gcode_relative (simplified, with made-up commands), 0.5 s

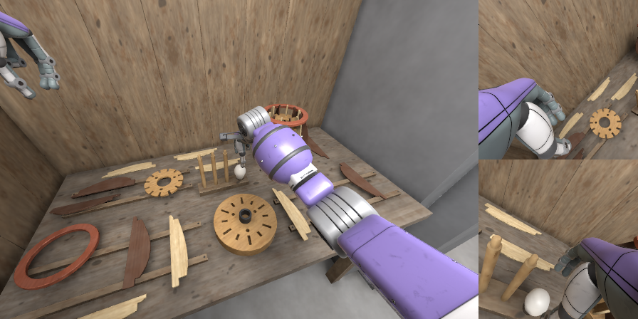R 668 -33 133, 0 0 -100, 99 12 0, 66, tips 15 6 125, 24 87 125, 6 87 125, -10 40 67. L 498 342 450, 0 0 -100, -100 0 0, 30, tips 15 -25 125, 23 -69 126, 7 -70 125, -10 -40 66. Base. Camera 148 -4 557, 77 -4 -64, -5 -100 0

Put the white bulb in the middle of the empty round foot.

T1 G91 G1 X1.1 Y1.1 Z-31.1 A-0.5 B0.1 C0.0 S66.1
T2 G91 G1 X0.0 Y0.0 Z0.0 A0.0 B0.0 C0.0 S30.0
